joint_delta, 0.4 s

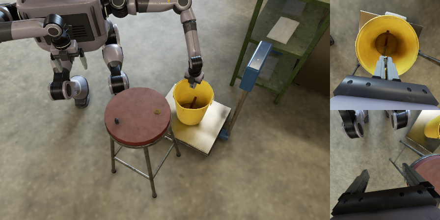R joints 113 5 -89 96 -67 91 -89, 340 29 710, 0 0 -100, 0 100 0, 94. L joints 58 90 -99 86 90 -55 -40, 254 599 381, -11 4 -99, 60 80 -4, 10. Torso joints 10. Camera 1127 317 1469, -55 7 -83, 14 99 -1

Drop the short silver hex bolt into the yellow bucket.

R499500499501499499500500 L421353402311624661418490 T501
